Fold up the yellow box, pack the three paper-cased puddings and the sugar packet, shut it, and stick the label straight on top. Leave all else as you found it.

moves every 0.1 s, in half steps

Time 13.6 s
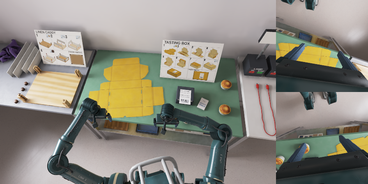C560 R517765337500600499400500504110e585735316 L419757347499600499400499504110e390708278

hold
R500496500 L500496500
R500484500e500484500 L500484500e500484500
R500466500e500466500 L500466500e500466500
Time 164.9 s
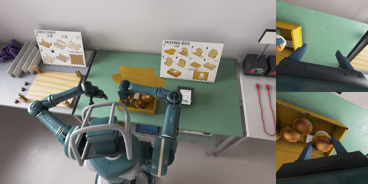C560 R456784397494599516407500462064e530725362 L407773395504598520402500518097e336723354

R500568500
R500564500
R500556500
R500540500
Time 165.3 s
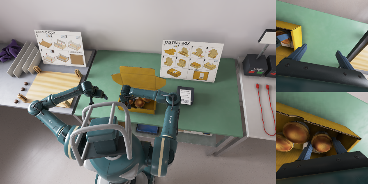C560 R456798397494599516407500462064e529733362 L407773395504598520402500518097e336723354

R500526500
R500514500
hold
hold
R500500500500500500517
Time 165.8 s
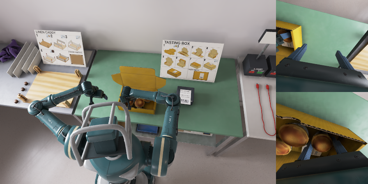C560 R456800397494599516407500462064e529735362 L407773395504598520402500518097e336723354

hold
hold
hold
hold
hold
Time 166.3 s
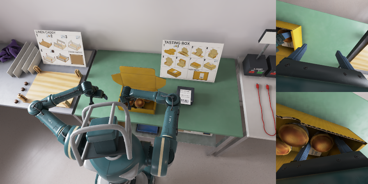C560 R456800397494599516407500462081e529735362 L407773395504598520402500518097e336723354

R500462500 L513478505481478487497
R501424498 L528456510463456473500
R501402492 L533446514455450471500
R502400484498502499500 L533444514455450471497
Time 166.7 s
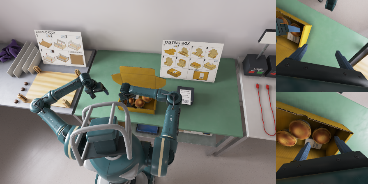C560 R456787397493598516407500462081e530727362 L411766397516599500402516490094e339721358

R521412484491514507500 L535442515458448470500
R543434486482528515500 L535444515458448470497
R558458492477536517500 L536444518456450469500
R562472493476538519500 L535442519456450469497
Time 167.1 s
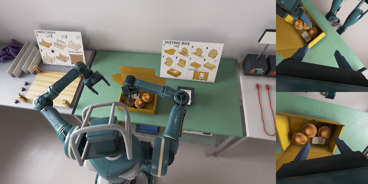C560 R464771394487599507403488480081e539722359 L419753401542588481420527446088e343720361

R563480496475540521500 L535442519458450470500
R563480496473540520500 L537440520457450471497e502496501
R563478498473540520500e557508466 L536440524455450471500e500498500
R561478497475540521500e556504463 L537438533458450470497
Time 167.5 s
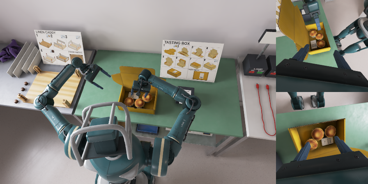C560 R478766393472596494405473514081e553725352 L427739406569568476453517413082e344720362

R561478497475540521500 L543440550459452472500
R563478498473540520500 L552442568464460476497
R562478499473540520500 L556458585475476487500
R560476499475538521500 L551476587489490496497
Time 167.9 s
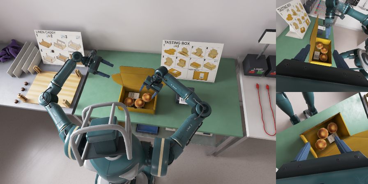C560 R492761392454588488420465548081e565727343 L438728420585550483482498402076e351720369

R553474496475538523500 L533490555496498499500
R545474493471540526500 L510496519500500500497
R534472489470540529500
R526470488469542531500 L498500499502500501497
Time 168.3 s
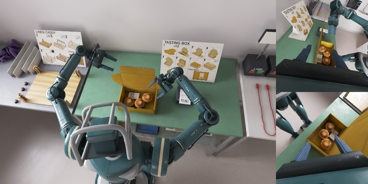C560 R502755391434574488446465577081e573731333 L442726427585549483483496402070e359719374

R518468485469542533500
R512468485470540536500 L500502500500500500497
R507468486469540538500
R505466487468540539500 L500500500500500500497
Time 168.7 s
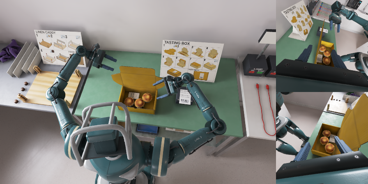C560 R505748388414551497483477596081e580735321 L442726427585550483483496402064e359719374

R503466491470538540500e525510439
R506468502472534541500e519506449 L500500500502500501497e500504500
R509474533480526542500
R512478566489518541500 L500502500500500500497
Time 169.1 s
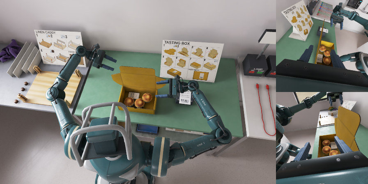C560 R506741390404524513513496599081e584737312 L442726427585550484483497402058e359719374

R515480593498508540500
R515486599504502536500 L500500500500500500497
R509494563503500520500
R501498520 L500500500500500500497
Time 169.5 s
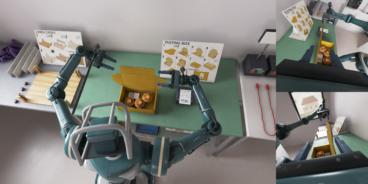C560 R509738408401500517517500599081e577744325 L442726428585550484483497402052e359719374

R500498500
L500498500500500500497
L499500502
L500500500500500500497
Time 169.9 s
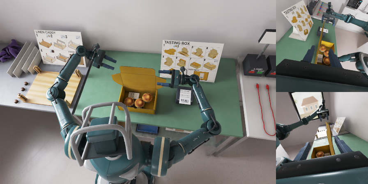C560 R509738408401500517517500599081e577744325 L442726427585550484483497402046e359719374

hold
R500500500500500500529 L503502499500500500497
L520512499
L539524497
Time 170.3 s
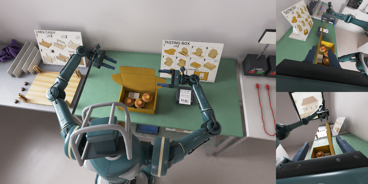C560 R509738408401500517517500599095e577744325 L444727427585550484483497402040e359720374

L550530497
L548528498
L528516500
L509506499
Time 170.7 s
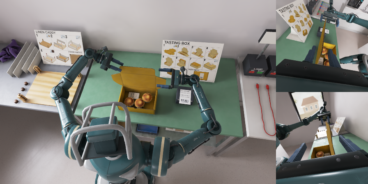C560 R509738408401500517517500599110e577744325 L453733427585550483483497402040e363722377

hold
hold
hold
L500500500500500500460
hold
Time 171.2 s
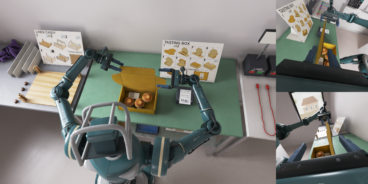C560 R509738408401500517517500599110e577744325 L453733427585550484483497402034e363722377

hold
hold
hold
hold
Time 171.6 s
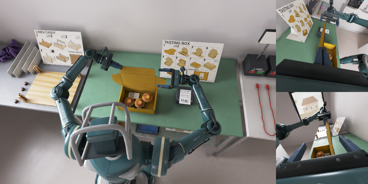C560 R509738408401500517517500599110e577744325 L453733427585550484483497402003e363722377

hold
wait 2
L500504500
L500506496503500499500
L495510479525500494500
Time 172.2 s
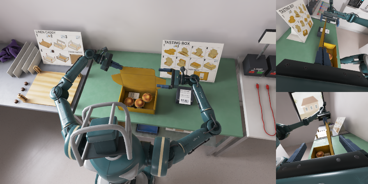C560 R509738408401500517517500599110e577744325 L453733426585550486483501401002e362722376

L492512463548500490500
L491516454559500490500e426520451
L491520456562500489500e430516446
L492524459562500489500
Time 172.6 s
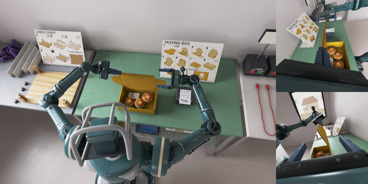C560 R509738408401500517517500599110e577745325 L451734416589544507485545412002e347725366

L491526460561500491500
L493530461561500491500
L492532463561500491500
L494534466561500491500
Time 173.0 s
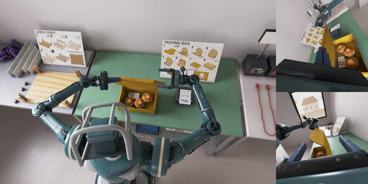C560 R509738408401500517517500599110e577745325 L450739407592529525490581442002e337731355

L492534469559500490500
L493532474555500490500
L495530479548500492500
L497528484543500493500
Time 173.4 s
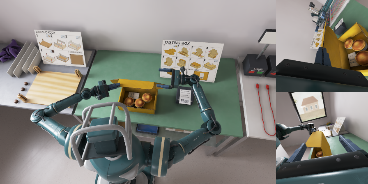C560 R509738408401500517517500599110e577745325 L449745401594510533497598479002e332739347

L496524488539500493500
L497522490534500495500
L497520490532500495500
L497520497537500492500e526598465
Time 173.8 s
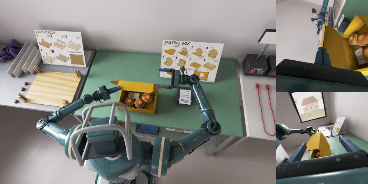C560 R509738408401500517517500599110e577745325 L448749399594497533501600506002e333754341

L498520506548498490500e548624458
L498520516557498489500e575640453
L499520525560496488500e598636460
L502518529562496487500e610616473
